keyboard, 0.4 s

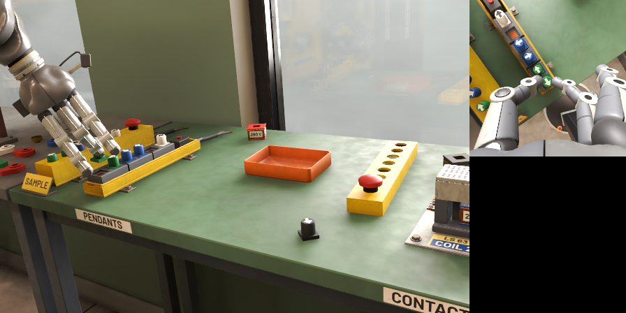R -302 269 931, 46 88 11, 33 -5 -94, 15, tips 0 -21 175, 30 98 175, 0 18 178, -30 99 175. Base. Camera 371, -3 32 95, 100 10 0

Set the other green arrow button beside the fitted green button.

> a5 f7 w1 x15
